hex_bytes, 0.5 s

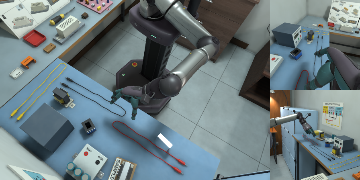R -9 719 309, -32 87 -38, -77 0 64, 96, tips 15 -10 123, 23 102 125, 7 105 125, -10 40 66, -21 39 60. Camera 839, 5 87 49, 100 -6 0

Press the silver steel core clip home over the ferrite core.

61F2B575F7B294F87C000800800800800800800800800800800800800800800800
